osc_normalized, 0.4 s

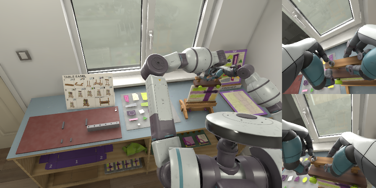R 826 -148 370, -2 71 -71, 99 10 7, 8, tips 22 38 152, 25 77 154, 9 56 79. L 804 -79 383, 0 0 -100, -89 -45 0, 14, tips 24 -35 133, 25 -83 135, 9 -54 93. Base. Camera -215 347 1112, 75 0 -67, 2 -100 2

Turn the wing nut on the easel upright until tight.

[0.000, 0.000, 0.000, 0.000, 0.000, 0.000, 1.00, 0.000, 0.000, 0.000, 0.000, 0.000, 0.000, 0.000, 0.000, 0.000, -0.003, 0.004, 0.097, 0.000, 0.000, 0.000, 0.78, 0.000, 0.000, 0.000, -0.002, 0.010, 0.003, 0.000, 0.000, 0.000, 0.000, 0.000, 0.000]
